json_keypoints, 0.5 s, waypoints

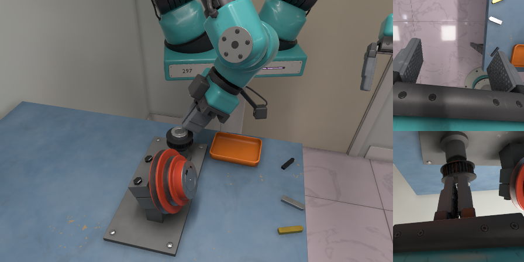R 571 -166 103, 10 -56 -82, 99 14 2, 5. L 660 159 231, 49 -15 -86, -44 -90 -9, 94. Camera 1033 -188 484, -75 5 -66, 6 100 0
{"right": {"points": [559.0, -98.8, 201.2, 558.3, -168.1, 102.4, 582.8, -164.6, 102.9]}, "left": {"points": [601.3, 177.3, 334.2, 635.6, 108.1, 226.1, 685.2, 210.2, 236.6]}}

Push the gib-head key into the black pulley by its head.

{"right": {"points": [560.3, -101.4, 191.3, 560.7, -168.9, 91.6, 580.6, -166.1, 91.8]}, "left": {"points": [601.6, 177.5, 334.0, 635.8, 108.3, 225.8, 685.5, 210.4, 236.4]}}
